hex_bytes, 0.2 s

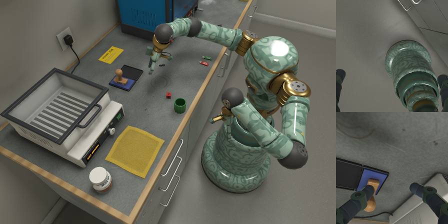R -80 644 720, -36 93 -5, 7 -3 -100, 33, tips 0 -22 96, 0 22 97. L 196 713 470, 0 100 0, -32 0 95, 83, tips 0 50 96, 0 -49 97. Camera 1629, -1 79 61, 100 1 0

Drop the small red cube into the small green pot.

9A98DD7C084695F8B09988008008008008008008017FB801800800800000800800800800800800
